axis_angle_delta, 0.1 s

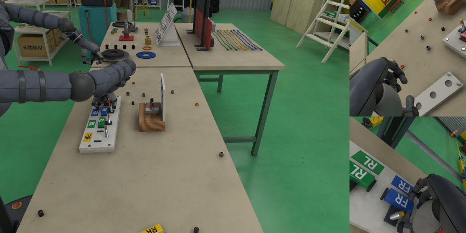R 440 121 23, -2 -2 -100, -99 14 2, 10, tips 18 29 107, 18 63 108, 6 45 63, -10 42 56, -22 42 51. L 401 420 123, 5 -2 -100, -96 26 -6, 14, tips 18 -26 106, 18 -67 108, 6 -44 74, -10 -40 66, -21 -39 59. Base. Camera 475 -925 621, 22 82 -52, 97 -24 3

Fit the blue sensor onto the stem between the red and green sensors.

right position: 0.0 0.0 0.0; rotation: 0.15 -0.94 -0.31 0.1; gripper: 1.2; thumb: 0.0 -0.2 0.0; index: 0.0 0.2 0.0; middle: 0.0 0.0 0.0; ring: 0.0 0.0 0.0; little: 0.0 0.0 0.0
left position: 0.0 0.0 0.0; gripper: 1.4; thumb: 0.0 0.1 0.1; index: 0.0 0.1 0.0; middle: 0.0 0.0 0.0; ring: 0.0 0.0 0.0; little: 0.0 0.0 -0.1
base: 0.0 0.0 0.0
